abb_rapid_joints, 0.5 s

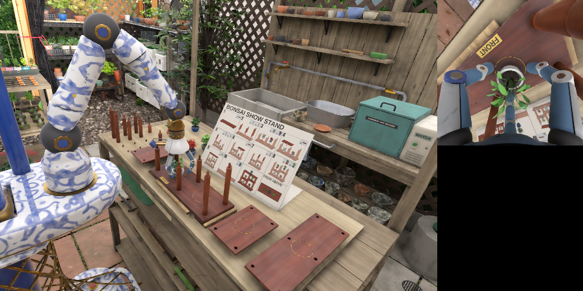R joints 8 20 -7 126 1 32 -39, 416 -100 65, 2 -4 -100, 92 39 0, 65, tips 0 -41 146, 35 20 146, -35 20 146. Torso joints 580. Base. Camera -54 -847 640, 60 66 -46, 77 -64 8
MoveAbsJ [8.1,20.2,-7.3,125.7,1.4,32.5,-39.0], vmax, fine, tool0;
g_MoveTo 64.8;
Set_thumb [0.0,-40.6,146.3];
Set_index [34.8,20.4,146.2];
Set_middle [-34.8,20.2,146.3];
Set_torso [579.9];
Set_base [0.0,0.0,0.0];

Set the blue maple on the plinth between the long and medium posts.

MoveAbsJ [7.0,10.7,-7.7,118.3,-0.5,49.4,-37.1], vmax, fine, tool0;
g_MoveTo 83.6;
Set_thumb [0.0,-50.2,147.1];
Set_index [43.6,24.6,147.0];
Set_middle [-42.8,24.7,147.1];
Set_base [0.0,-0.1,0.0];
